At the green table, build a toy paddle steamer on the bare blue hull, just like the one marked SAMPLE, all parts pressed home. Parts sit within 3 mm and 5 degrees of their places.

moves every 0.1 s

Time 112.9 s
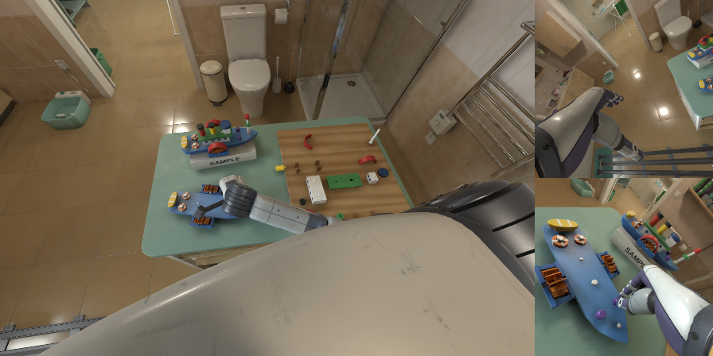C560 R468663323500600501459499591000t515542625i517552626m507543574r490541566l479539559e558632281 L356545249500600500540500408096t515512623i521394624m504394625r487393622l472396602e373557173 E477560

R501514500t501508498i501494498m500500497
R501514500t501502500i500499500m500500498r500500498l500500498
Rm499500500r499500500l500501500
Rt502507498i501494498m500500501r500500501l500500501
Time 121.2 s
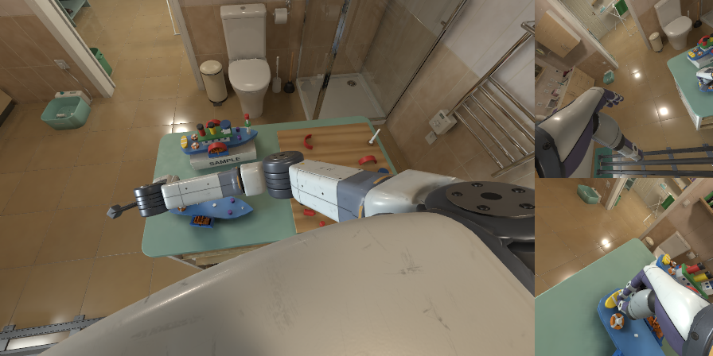C560 R417662322500600500460500591000t513539624i519549625m506544571r490541563l478540557e510604313 L356545249500600500540500408096t515512623i521394624m504394625r487393622l472396602e373557173 E477560

R501514500t502511497i500495498m500500498r500501498
R500514500t503514496i501492496m500500497r500500497l501501498
R501515501i500493497m500500497l501501498
Rt504510498m500500497r500501497l500501498
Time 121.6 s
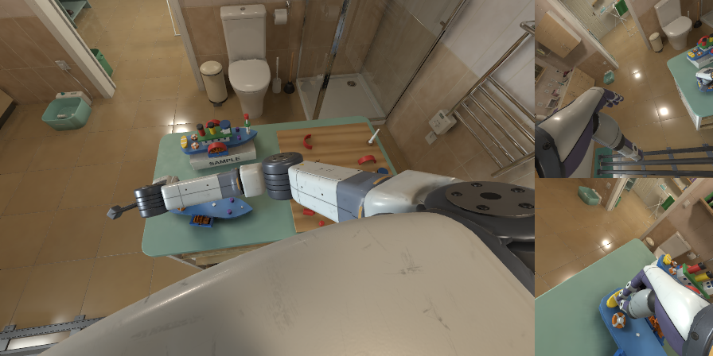C560 R416662322499600500459500591000t510542623i519547624m506544567r490541560l479541554e509604313 L355545249500600500540500408096t515512623i521394624m504394625r487393622l472396602e373557174 E477560

R502513503t505509498i499496498m500500498l500500498
R502508504t505507499i499497499m500500499l500500499
R503503504500500499500t505505500i499499500m500500502r500500501l501499501
R503497503i500499500m500500503r500499503l501499503
